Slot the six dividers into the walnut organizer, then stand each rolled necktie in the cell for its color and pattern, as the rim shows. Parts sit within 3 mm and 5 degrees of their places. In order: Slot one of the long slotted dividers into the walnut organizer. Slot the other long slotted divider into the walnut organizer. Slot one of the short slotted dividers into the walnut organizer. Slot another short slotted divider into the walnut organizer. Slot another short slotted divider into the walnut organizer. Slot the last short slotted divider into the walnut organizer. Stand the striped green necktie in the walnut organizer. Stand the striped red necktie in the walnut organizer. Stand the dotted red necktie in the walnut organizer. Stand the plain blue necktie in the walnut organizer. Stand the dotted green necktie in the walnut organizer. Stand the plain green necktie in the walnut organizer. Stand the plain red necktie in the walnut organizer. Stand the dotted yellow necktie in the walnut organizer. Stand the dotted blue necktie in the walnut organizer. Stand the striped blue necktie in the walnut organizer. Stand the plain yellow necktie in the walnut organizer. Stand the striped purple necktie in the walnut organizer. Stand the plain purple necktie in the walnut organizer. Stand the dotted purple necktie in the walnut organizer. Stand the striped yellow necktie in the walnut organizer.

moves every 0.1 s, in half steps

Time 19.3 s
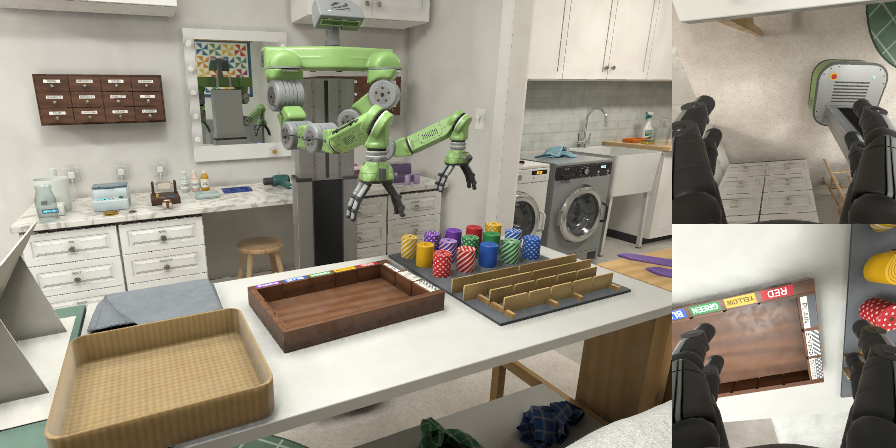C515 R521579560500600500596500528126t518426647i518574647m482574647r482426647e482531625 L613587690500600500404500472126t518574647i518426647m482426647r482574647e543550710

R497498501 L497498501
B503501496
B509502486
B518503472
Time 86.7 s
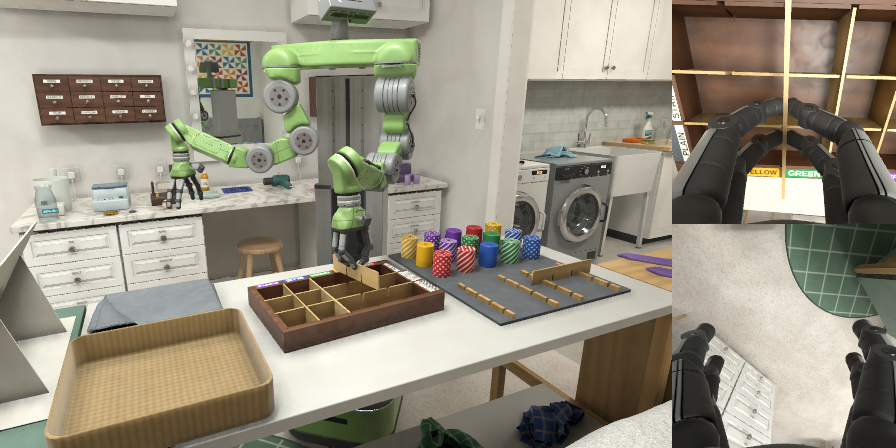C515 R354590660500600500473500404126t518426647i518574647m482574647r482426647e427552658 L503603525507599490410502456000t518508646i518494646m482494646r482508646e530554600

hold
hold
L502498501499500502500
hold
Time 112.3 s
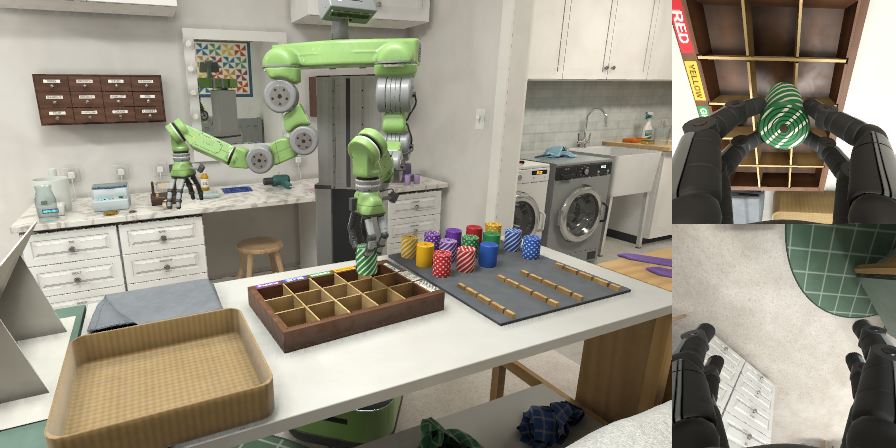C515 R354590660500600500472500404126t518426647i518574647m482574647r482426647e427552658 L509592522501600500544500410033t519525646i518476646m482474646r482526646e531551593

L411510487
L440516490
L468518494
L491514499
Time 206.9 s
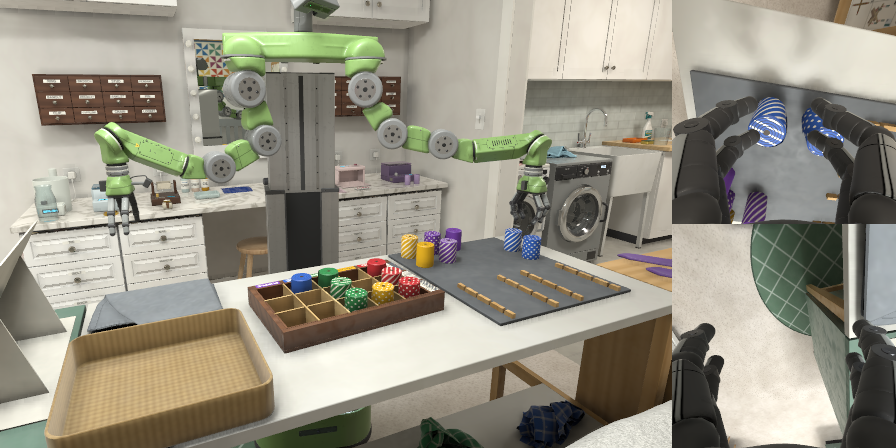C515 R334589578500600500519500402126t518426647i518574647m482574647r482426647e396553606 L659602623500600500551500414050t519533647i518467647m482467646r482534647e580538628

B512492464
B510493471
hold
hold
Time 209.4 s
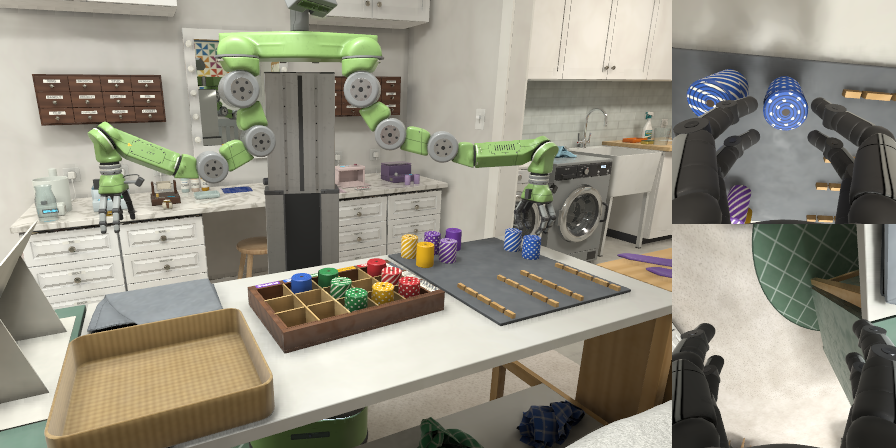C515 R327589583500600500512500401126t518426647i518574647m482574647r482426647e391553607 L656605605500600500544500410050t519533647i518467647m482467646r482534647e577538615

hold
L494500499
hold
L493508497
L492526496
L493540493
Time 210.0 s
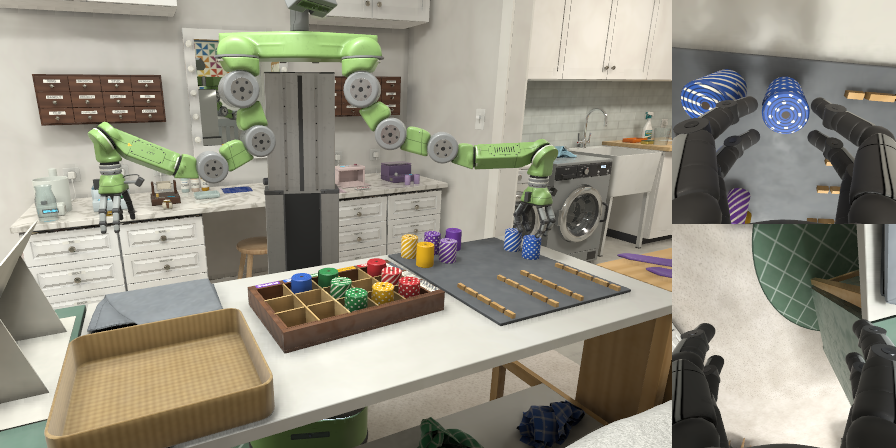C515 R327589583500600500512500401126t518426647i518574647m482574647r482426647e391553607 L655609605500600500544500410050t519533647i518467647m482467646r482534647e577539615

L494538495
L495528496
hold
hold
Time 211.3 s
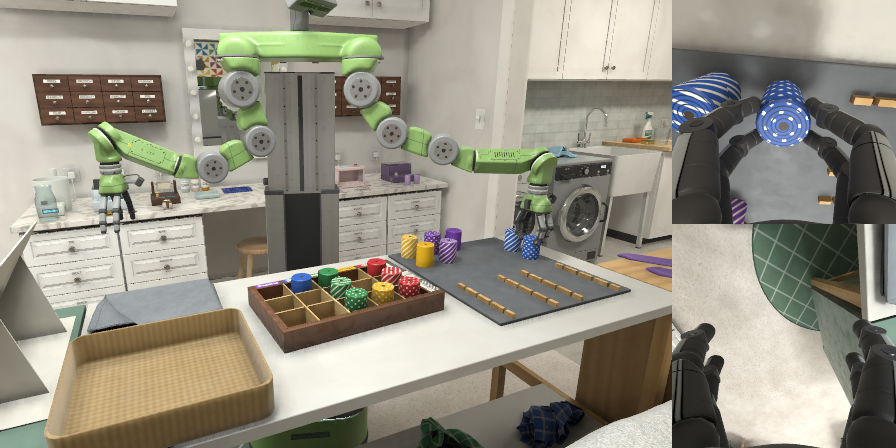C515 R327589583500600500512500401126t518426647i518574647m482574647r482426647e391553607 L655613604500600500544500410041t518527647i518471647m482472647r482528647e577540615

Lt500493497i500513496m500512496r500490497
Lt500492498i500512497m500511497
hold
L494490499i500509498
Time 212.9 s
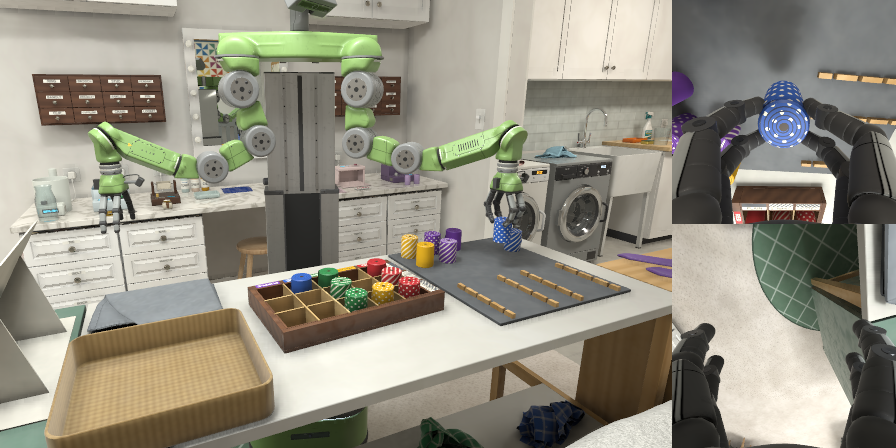C515 R327589583500600500512500401126t518426647i518574647m482574647r482426647e391553607 L619592581501600500544499410034t519525646i518475646m482475646r482525646e549547610

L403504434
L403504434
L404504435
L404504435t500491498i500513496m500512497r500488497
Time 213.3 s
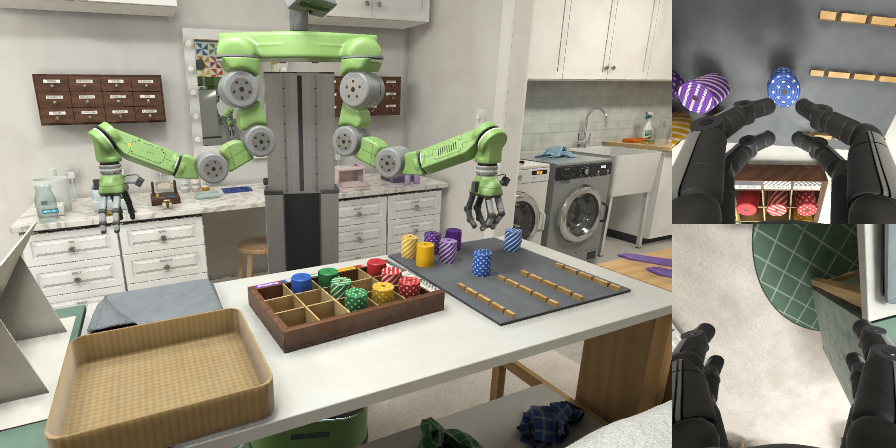C515 R327589583500600500512500401126t518426647i518574647m482574647r482426647e391553607 L599592567501600500544500410016t519517644i518485644m482485643r482515643e538550609

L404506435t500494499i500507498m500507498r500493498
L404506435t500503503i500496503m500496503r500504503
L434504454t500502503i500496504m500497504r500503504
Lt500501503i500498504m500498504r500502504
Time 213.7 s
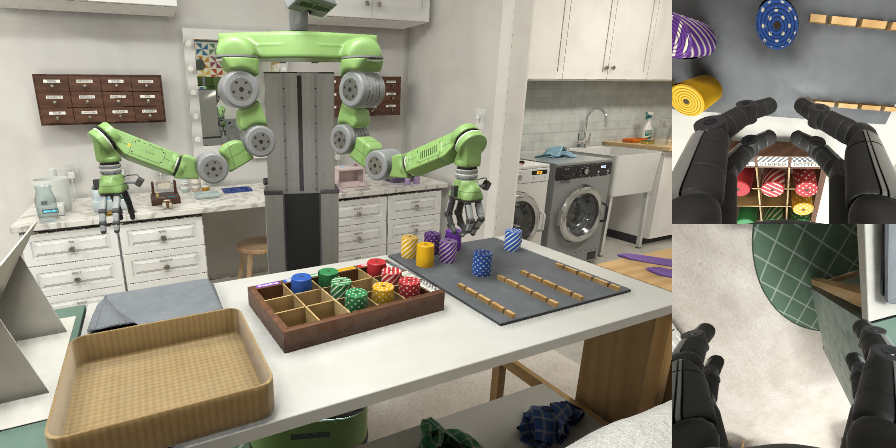C515 R327589583500600500512500401126t518426647i518574647m482574647r482426647e391553607 L583592557501600500544500410016t519517646i518485646m482484646r482515646e530552608

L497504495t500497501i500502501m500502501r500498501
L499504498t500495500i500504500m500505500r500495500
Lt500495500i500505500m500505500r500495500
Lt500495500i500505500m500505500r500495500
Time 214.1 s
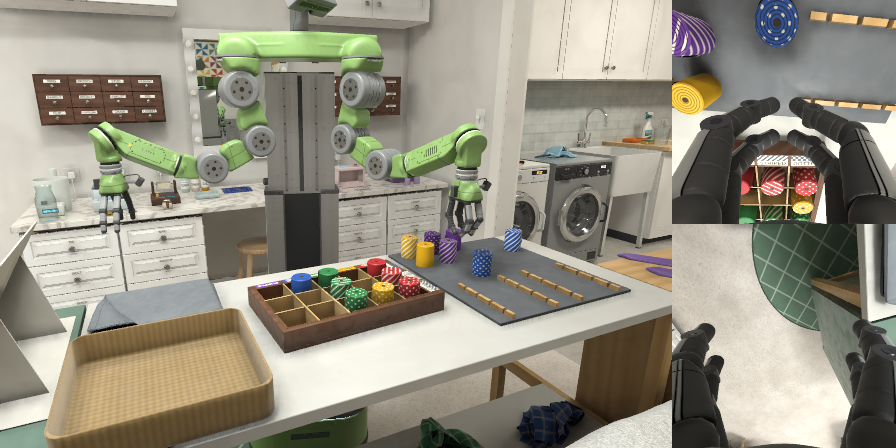C515 R327589583500600500512500401126t518426647i518574647m482574647r482426647e391553607 L583592557500600500544500410007t519511647i518489647m482489647r482511647e530552608

R495506496 Lt500495500i500505500m500505500r500495500
Lt500499500i500499500m500499500r500501500
L507504503t500508500i500492500m500492500r500508500
L520508511t500514500i500486500m500486500r500514500
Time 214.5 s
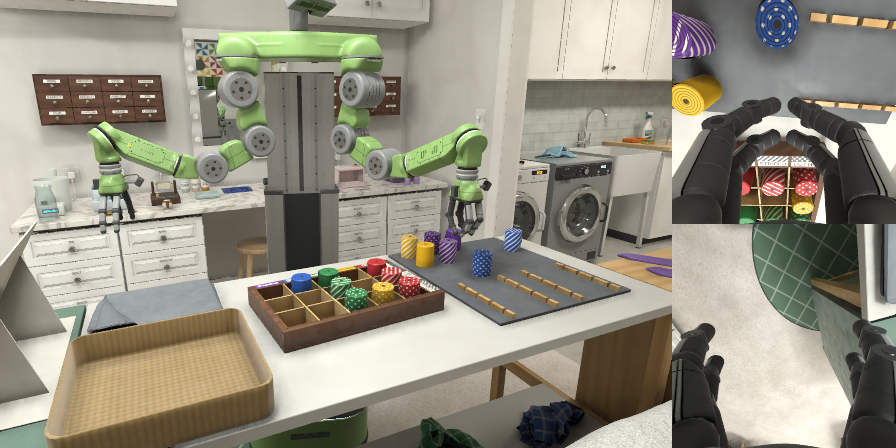C515 R327589583500600500512500401126t518426647i518574647m482574647r482426647e391553607 L584592558500600500544500410010t519513647i518487647m482487647r482513647e530552608

L534518520t500518500i500483500m500482500r500518500
L543532526t500518500i500482500m500482500r500519500
L548542530t500512500i500487500m500487500r500513500
L551546531
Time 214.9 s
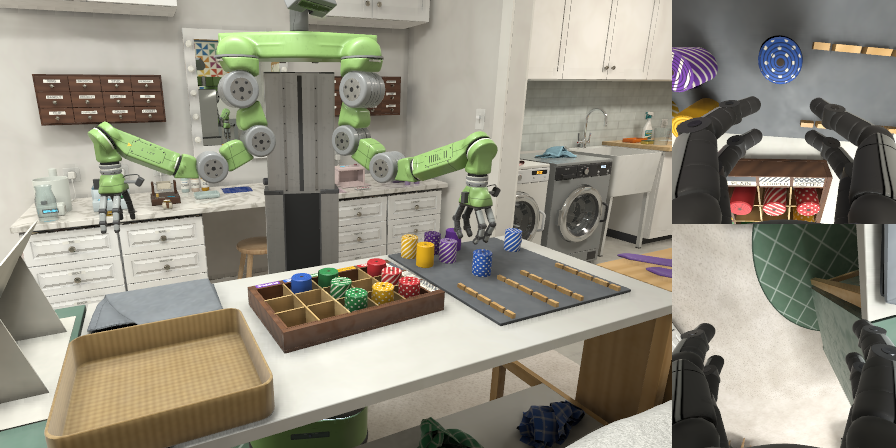C515 R327589583500600500512500401126t518426647i518574647m482574647r482426647e391553607 L592598563500600500544500410047t519532647i518470647m482470647r482531647e533554608

L547542528
L541532527
L531520520
L520512511
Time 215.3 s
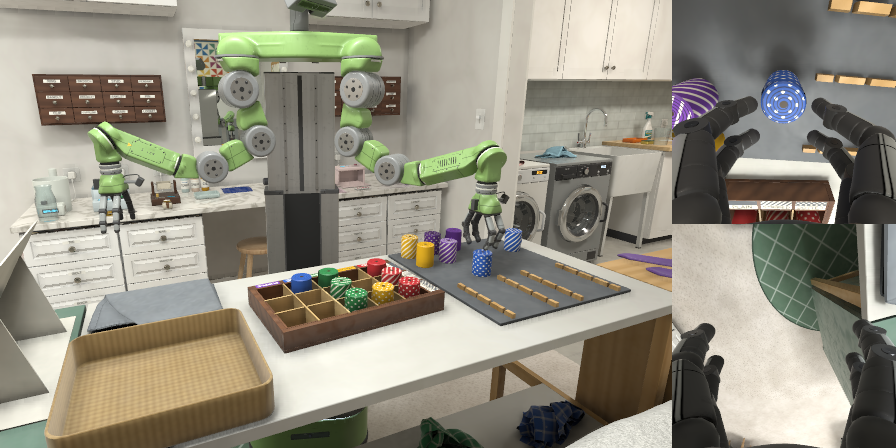C515 R327589583500600500512500401126t518426647i518574647m482574647r482426647e391553607 L602605569500600500544500410051t519534647i518467647m482467647r482533647e537556609

L508508504
hold
hold
hold
L499522498
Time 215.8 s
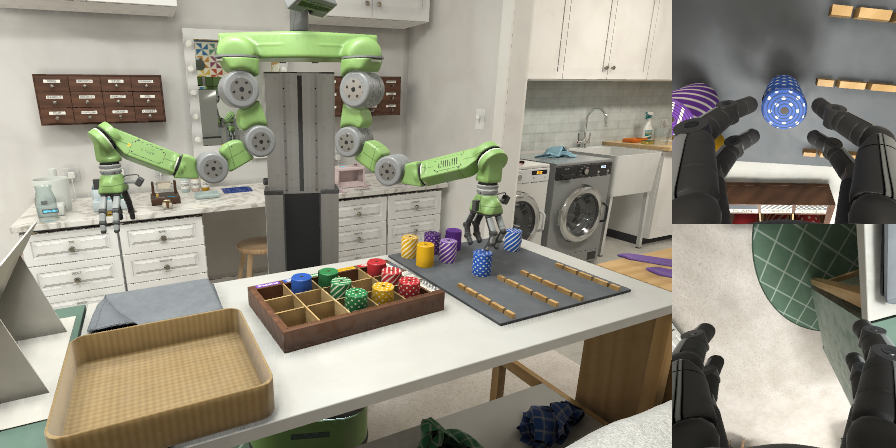C515 R327589583500600500512500401126t518426647i518574647m482574647r482426647e391553607 L603605570500600500544500410051t519534647i518467647m482467647r482533647e537556609

L500540497
L500542497
L498532497
L496520498
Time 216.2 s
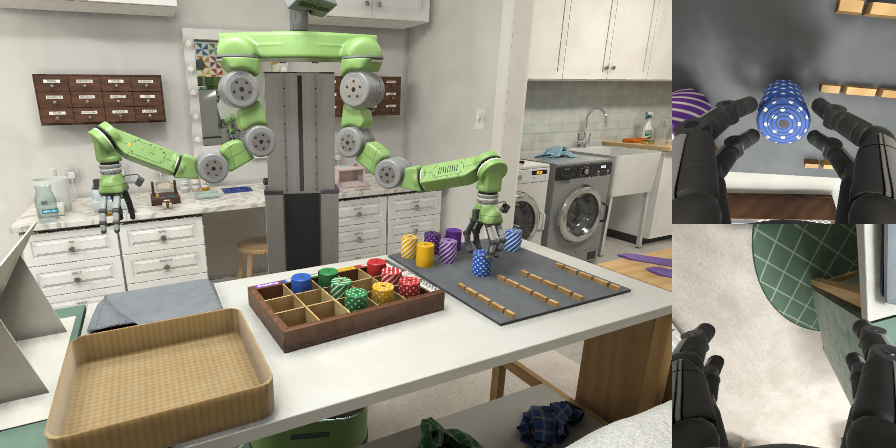C515 R327589583500600500512500401126t518426647i518574647m482574647r482426647e391553607 L603613570500600500544500410051t519534647i518467647m482467647r482533647e537559610

R496506498
hold
hold
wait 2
L500502497
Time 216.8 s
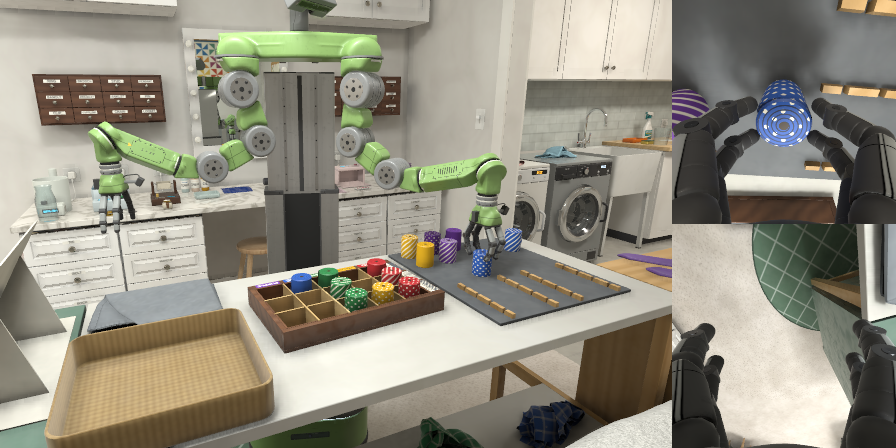C515 R327589583500600500512500401126t518426647i518574647m482574647r482426647e391553607 L603614570500600500544500410051t519534647i518467647m482467647r482533647e537560610

hold
L499502498
hold
L499502498
hold
Lt500495500i500505500m500505500r500495500
hold
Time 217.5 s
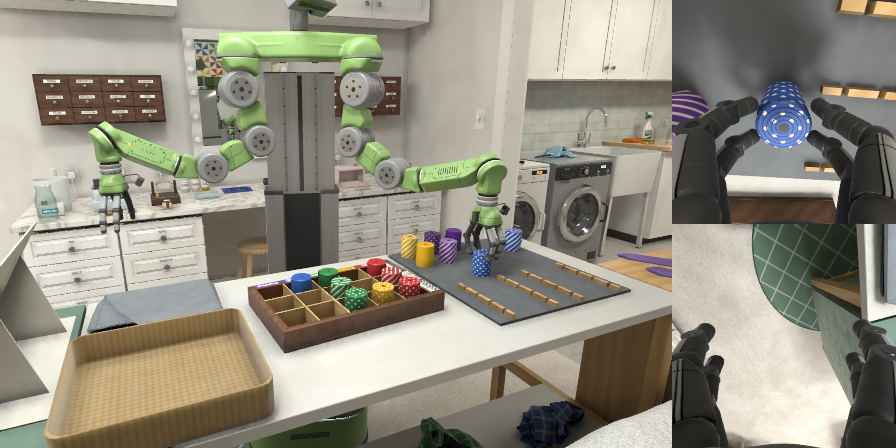C515 R327589583500600500512500401126t518426647i518574647m482574647r482426647e391553607 L603614570500600500544500410047t519531647i518469647m482469647r482531647e537560610

Lt500495500i500505500m500505500r500495500
Lt500494500i500505500m500505500r500495500
Lt500494500i500505500m500505500r500499500
Lt500499500i500501500m500502500r500498500
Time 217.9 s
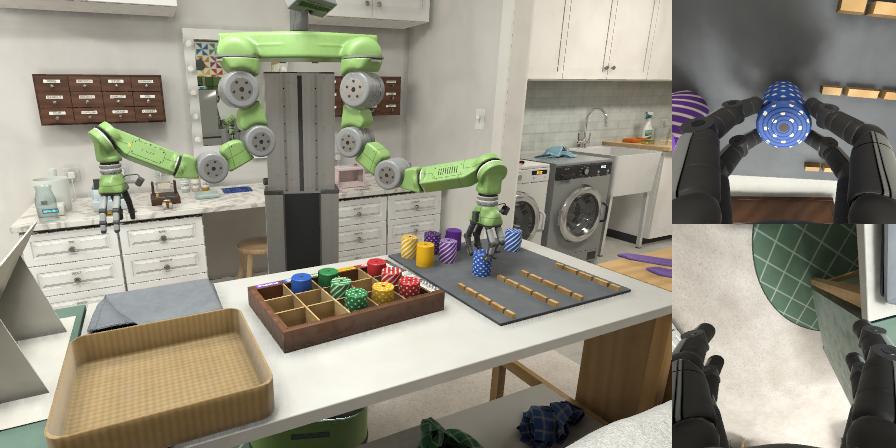C515 R327589583500600500512500401126t518426647i518574647m482574647r482426647e391553607 L603614570500600500544500410039t519526647i518472647m482472647r482529647e537560610

Lt500496498i500507498m500507498r500492498
Lt500492497i500512496m500513496r500486496
Lt500489496i500515495m500515495r500484495
Lt500491497i500514496
L498488497r500486496
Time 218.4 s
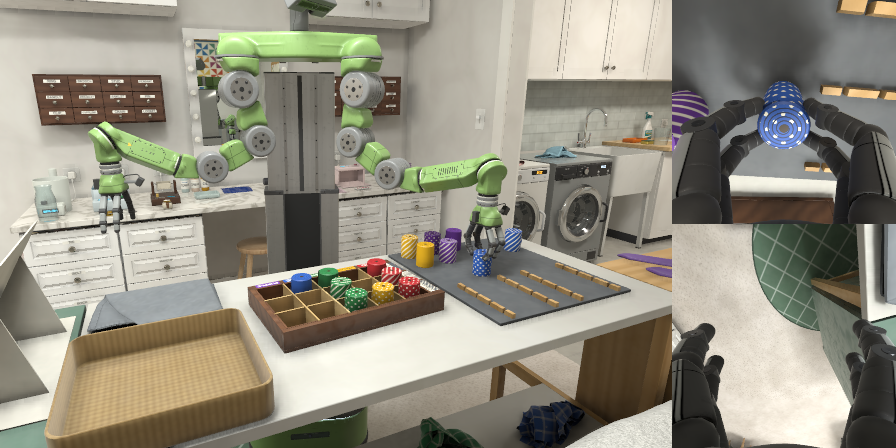C515 R327589583500600500512500401126t518426647i518574647m482574647r482426647e391553607 L603614570500600500544500410034t519525646i518475646m482474646r482526646e537560610

L498464497
L495436496i500512497m500513497
L491414494
L472416481
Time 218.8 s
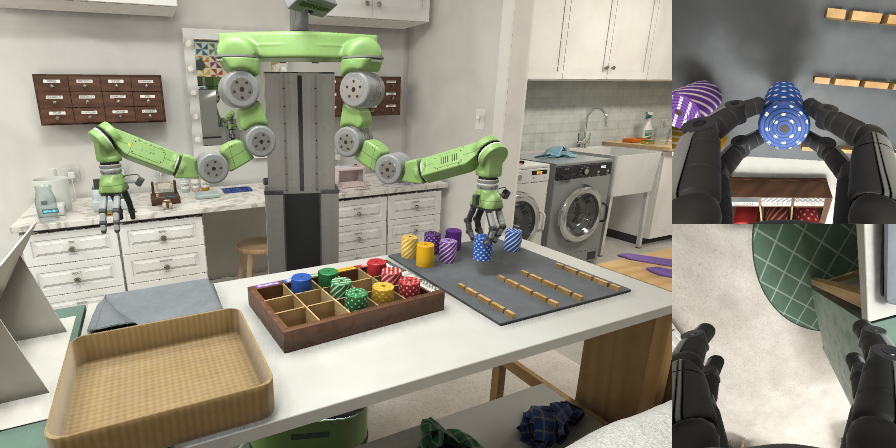C515 R327589583500600500512500401126t518426647i518574647m482574647r482426647e391553607 L603601570501600500544499410034t519525646i518475646m482474646r482526646e538555609

L443438460
L421466446
L409486439
L408498437
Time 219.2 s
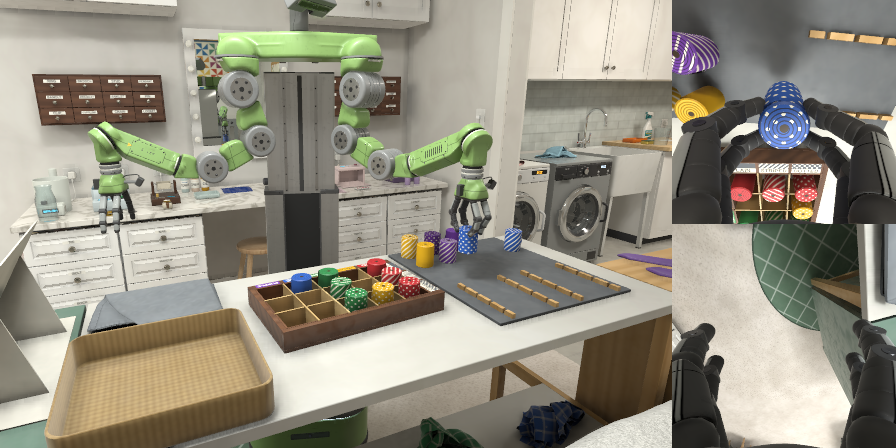C515 R327589583500600500512500401126t518426647i518574647m482574647r482426647e391553607 L586592558501600500544500410034t519525646i518475646m482475646r482526646e532552608

L407502436e474498501
L408502437e476496500
L408502437e479502498
L409504439e482506495
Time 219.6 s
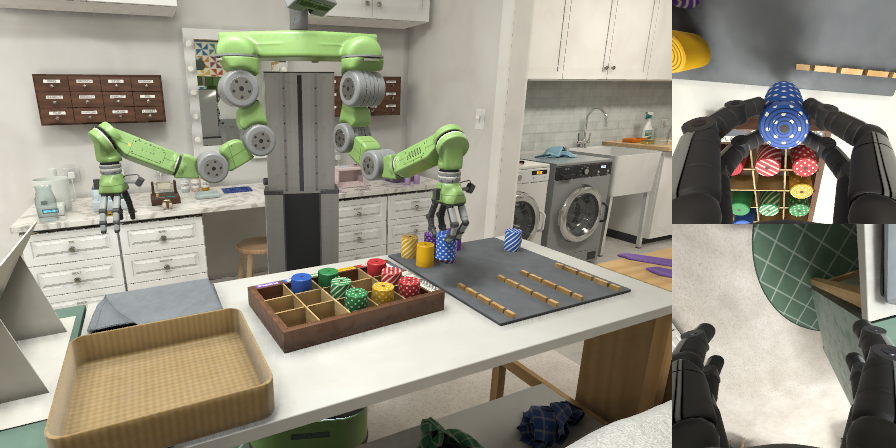C515 R327589583500600500512500401126t518426647i518574647m482574647r482426647e392553607 L566592546501600500544500410034t519525646i518475646m482475646r482526646e526552606

L408504437e483498493
L408502437e483494490
L408502437e485498486
L408504437e485502481
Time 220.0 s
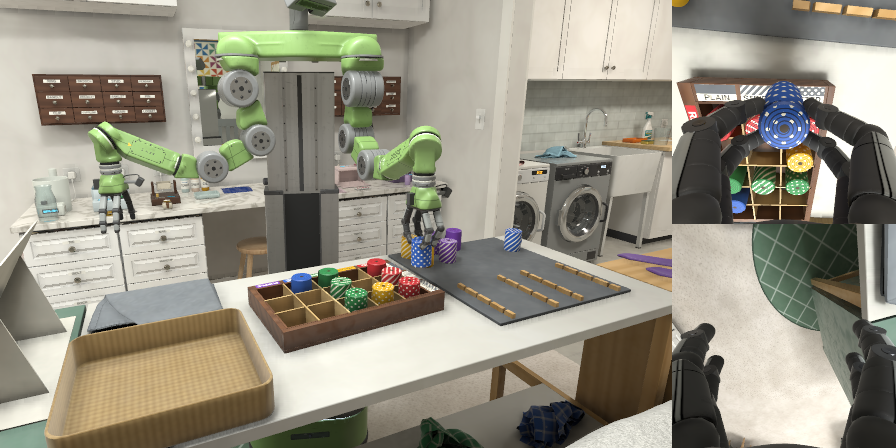C515 R327589583500600500512500401126t518426647i518574647m482574647r482426647e392553607 L547592533501600500544500410034t519525646i518475646m482475646r482526646e522551601

L408504437
L408502437
L408502437
L408504437
